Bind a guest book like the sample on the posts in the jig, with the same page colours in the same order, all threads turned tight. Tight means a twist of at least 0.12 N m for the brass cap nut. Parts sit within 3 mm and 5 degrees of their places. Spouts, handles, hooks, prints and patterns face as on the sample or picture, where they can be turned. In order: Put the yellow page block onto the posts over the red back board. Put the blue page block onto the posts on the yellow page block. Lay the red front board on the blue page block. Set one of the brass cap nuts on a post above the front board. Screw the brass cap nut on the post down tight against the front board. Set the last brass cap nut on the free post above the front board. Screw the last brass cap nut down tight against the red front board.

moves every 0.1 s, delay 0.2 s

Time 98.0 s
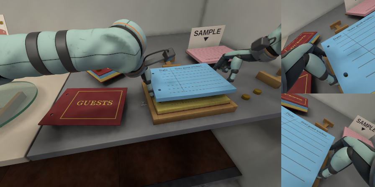C539 R564560337467594495488501599048t508498604i510581606m505536561e612536250 L505561329534594505516500401049t508502605i510418606m505464561e420521283 E506516

hold
R497498498
R498499499500499500500 L503498499499500500500
R498500499499498501500 L503499498
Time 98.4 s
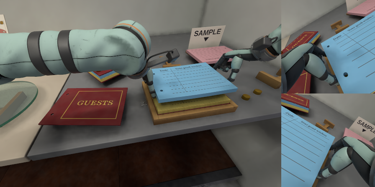C539 R564560338467594495487501599048t508498604i510581606m505536561e612537251 L506561328534594506517500401049t508502605i510418606m505464561e422520283 E506516

R498499499 L503499498499500500500
R497498498
R496499497 L501499499
R496501498 L501501499
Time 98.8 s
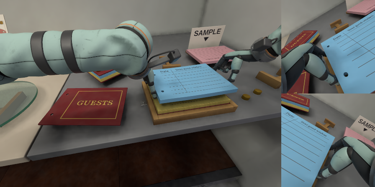C539 R564561338466594494485502599048t508498604i510581606m505536561e612537251 L506561328533594504517498402049t508502605i510418606m505464561e423520283 E506516

R496503498 L501503499
R497503498 L501504499
R497501498
hold
